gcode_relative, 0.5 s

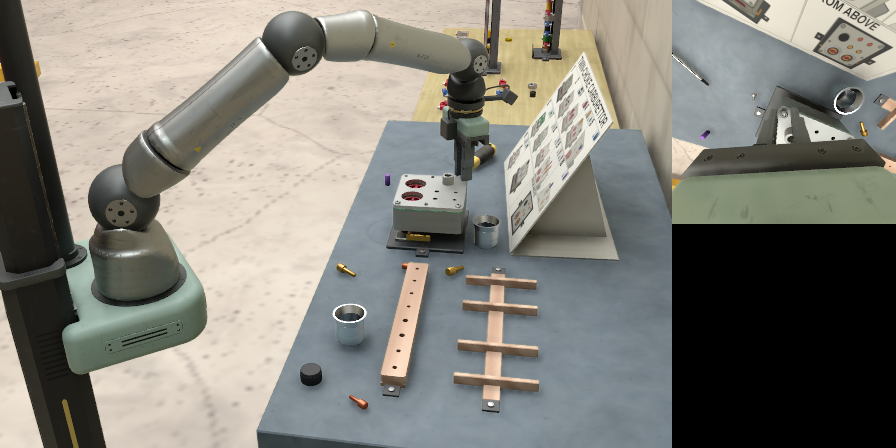R 679 -60 102, 0 0 -100, -15 -99 0, 18. Base. Camera -150 -1234 746, 37 80 -47, 90 -44 -4

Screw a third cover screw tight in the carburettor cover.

G91 G1 X-0.5 Y0.5 Z0.8 A-0.1 B0.2 C16.3 S18.2
